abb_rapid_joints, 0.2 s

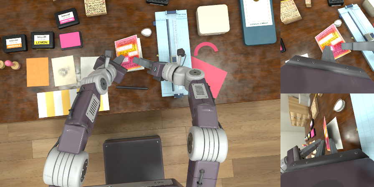R joints 10 64 75 82 51 -63, 632 -81 55, 44 71 -55, 6 -64 -77, 18. L joints -15 57 72 28 19 135, 646 -10 52, 48 -29 -83, -57 -82 -5, 0. Torso joints 569. Camera 451 -67 943, 5 -1 -100, -9 -100 1
T_ROB_R: MoveAbsJ [9.7,64.3,75.4,81.8,51.3,-63.4], vmax, fine, tool0;
T_ROB_R: g_MoveTo 18.1;
T_ROB_L: MoveAbsJ [-14.9,57.0,72.4,27.7,19.5,135.2], vmax, fine, tool0;
T_ROB_L: g_MoveTo 0.0;
Set_torso [569.4];

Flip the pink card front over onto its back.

T_ROB_R: MoveAbsJ [9.4,63.0,75.9,81.2,51.3,-62.1], vmax, fine, tool0;
T_ROB_R: g_MoveTo 0.0;
T_ROB_L: MoveAbsJ [-10.9,48.9,84.0,37.5,18.4,122.0], vmax, fine, tool0;
